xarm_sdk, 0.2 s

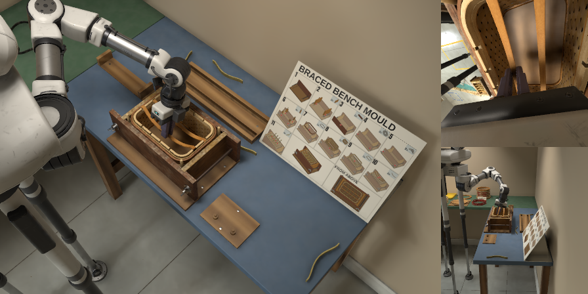R 534 48 117, -28 -6 -96, 94 21 -29, 10. Base. Camera 219 -701 1264, 30 45 -84, 82 -57 -1
arm.set_servo_cartesian([533.9, 47.8, 116.9, -163.4, -0.1, 102.4])
arm.set_gripper_position(79)
base.move(0.0, 0.0, 0.0)

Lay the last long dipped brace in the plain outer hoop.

arm.set_servo_cartesian([533.8, 47.7, 114.4, -163.6, -0.3, 102.4])
arm.set_gripper_position(2)
